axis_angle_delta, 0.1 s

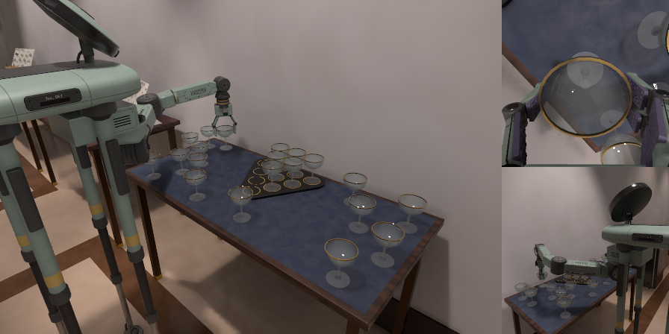R 814 170 139, 0 0 -100, -82 57 0, 87. Base. Camera -243 -1039 714, 64 63 -44, 69 -73 -3

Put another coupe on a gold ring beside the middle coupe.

position: -0.6 -4.3 0.8; rotation: 0.00 0.00 1.00 8.5; gripper: 7.9
base: 0.0 0.0 0.0
